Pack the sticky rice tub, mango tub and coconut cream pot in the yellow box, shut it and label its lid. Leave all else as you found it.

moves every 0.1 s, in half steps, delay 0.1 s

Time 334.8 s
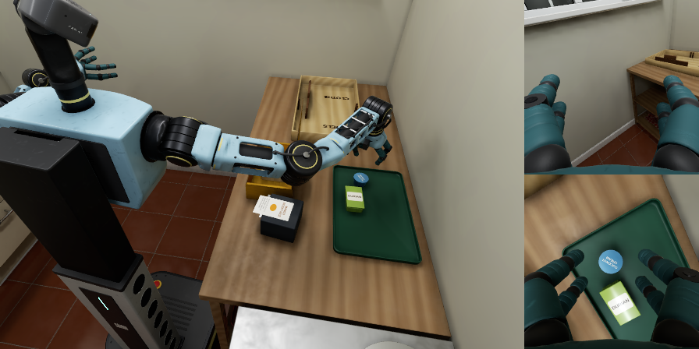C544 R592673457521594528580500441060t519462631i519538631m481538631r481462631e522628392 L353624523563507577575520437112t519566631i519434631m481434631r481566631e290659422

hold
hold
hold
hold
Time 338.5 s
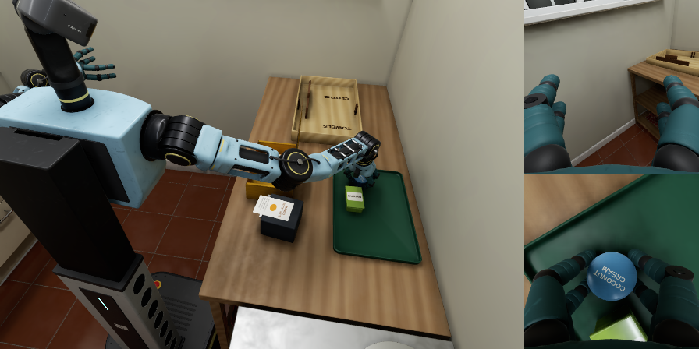C544 R592703456521594527580500440033t519476632i519525631m481526632r481473632e519639397 L353624523563507577575520437112t519566631i519434631m481434631r481566631e290659420

Rt500504498i500495498m500494498
Rt500507498i500489497m500489497r500510497
Rt500510498i500485496m500483496r500514496
Rt500506499i500491498m500488497r500510497
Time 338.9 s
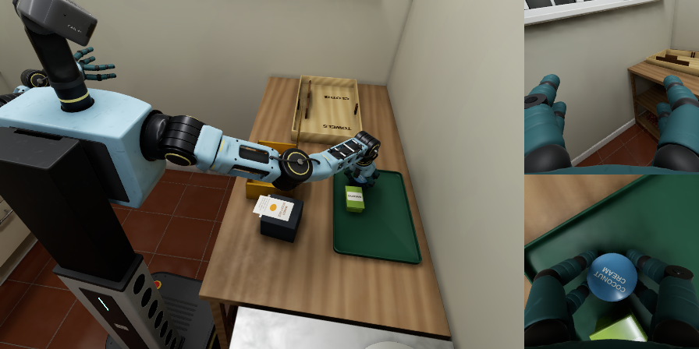C544 R592703456521594527580500440027t519479631i519522631m481525631r481475631e519639397 L353624523563507577575520437112t519566631i519434631m481434631r481566631e290659420

R498496499t500504499r500510497
R498488499i500494498
R498470499
R498448499500498500500r500511497
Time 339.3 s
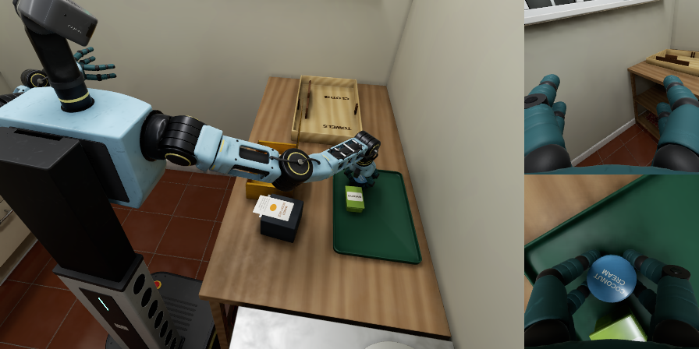C544 R592703456521594527580500440023t519481631i519520630m481525631r481475631e519639397 L353624523563507577575520437112t519566631i519434631m481434631r481566631e290659420

R494422498500496500500
R488398498499494502500m500488497r500512497
R480380499499494502500t500504498i500494498m500487496r500513496
R470370501496492502500t500505498i500493498m500485496r500514496e515446469
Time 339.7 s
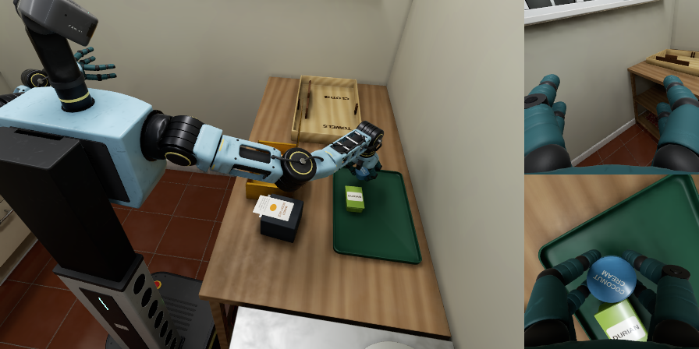C544 R592691456520594527581500441023t519481630i519519630m481524631r481475631e521635393 L353624523563507577575520437112t519566631i519434631m481434631r481566631e290659420

R459368503496490502500i500492498m500484495r500515495e515438466
R451366503496490502500m500485495e511438468
R441368503497490503500m500486496r500514496
R435370503497490503500
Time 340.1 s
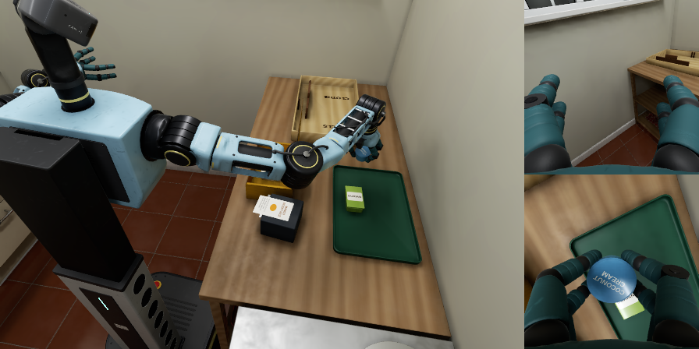C544 R586669457519595526584499445020t519482630i519518630m481524631r481476631e523625387 L353624523563507577575520437112t519566631i519434631m481434631r481566631e290659420

R432374504497490503500i500494498
R429376504497488503500
R424380505497488503500
R415384505497488503500
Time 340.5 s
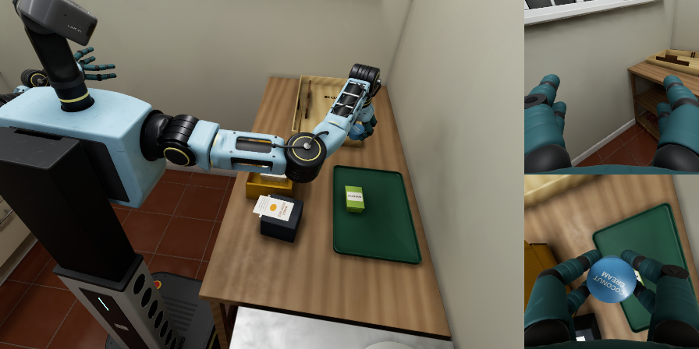C544 R575648458516595526587499450020t519482630i519518630m481524631r481476631e524616383 L353624523563507577575520437112t519566631i519434631m481434631r481566631e290658420

R404394506496490502500
R393406507495490503500i500494499
R384422508496488505500
R375438511496488505500
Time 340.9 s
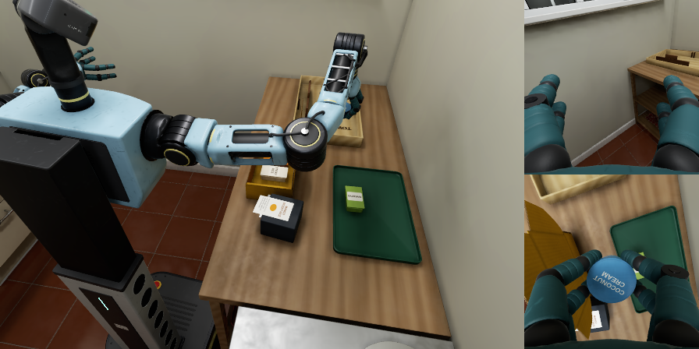C544 R560629459514596524590498456020t519482630i519518630m481524631r481476631e523604381 L353624523563507577575520437112t519566631i519434631m481434631r481566631e290658420

R369456511497488503500
R363474512497488503500
R363494509496488505500
R364512507496488505500t500503500
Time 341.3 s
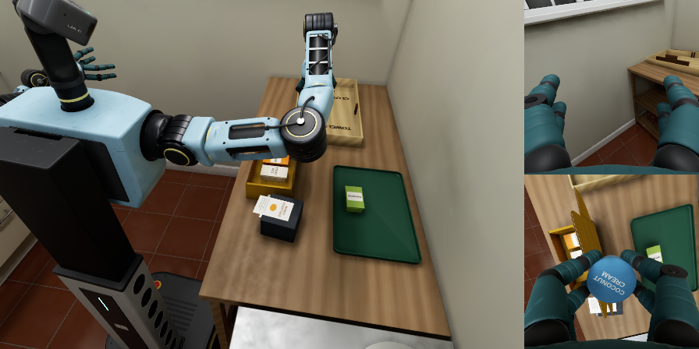C544 R538621462512597523593497462020t519482630i519518630m481524631r481476631e522598380 L353624523563507577575520437112t519566631i519434631m481434631r481566631e290658420

R372534501496488505500
R384558493496488505500
R405582484496486505500
R425602477496486505500m500485496e515666533
